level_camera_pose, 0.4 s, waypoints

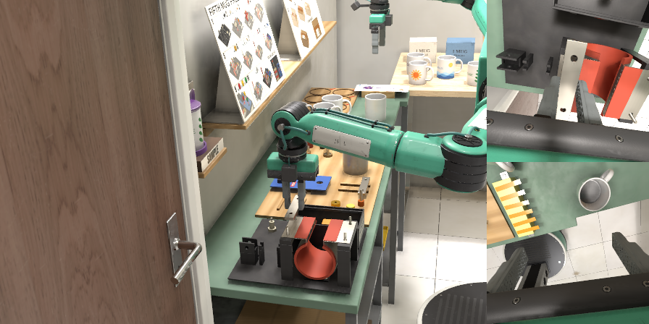R 452 542 2246, 0 100 0, 39 0 92, 110. L 73 677 1315, 0 100 1, 95 0 -30, 21. Base. Camera 849, -3 39 92, 100 7 0
R613635812500600500539500592110 L518669579500600501595500470021 B500500500

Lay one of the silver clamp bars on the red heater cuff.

L515672573500600499595500470000 B500499500
